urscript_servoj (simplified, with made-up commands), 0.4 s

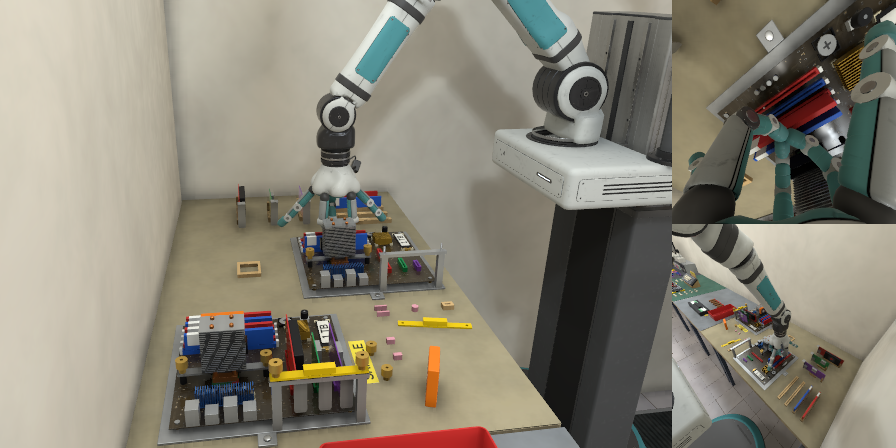R joints 1 34 112 0 34 -90, 549 -9 848, 0 0 -100, 3 100 0, 0, tips 0 -5 132, 110 -36 132, 6 5 134, -7 6 134, -109 -35 133. Torso joints 673. Base. Camera 760 1122 1332, -17 -91 -38, -98 18 1
servoj([0.0200, 0.5857, 1.9568, 0.0019, 0.5991, -1.5672])
rq_move(255)
set_thumb([0.000, -0.005, 0.132])
set_index([0.110, -0.036, 0.132])
set_middle([0.006, 0.005, 0.134])
set_ring([-0.007, 0.006, 0.134])
set_little([-0.109, -0.035, 0.133])
set_torso([0.673])
set_base([0.000, 0.000, 0.0000])

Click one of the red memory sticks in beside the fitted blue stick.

servoj([0.0197, 0.6135, 1.9500, 0.0023, 0.5788, -1.5672])
set_thumb([0.000, -0.003, 0.131])
set_index([0.102, -0.033, 0.139])
set_middle([0.002, 0.003, 0.131])
set_ring([-0.003, 0.004, 0.131])
set_little([-0.106, -0.034, 0.135])
set_base([0.000, 0.000, -0.0002])
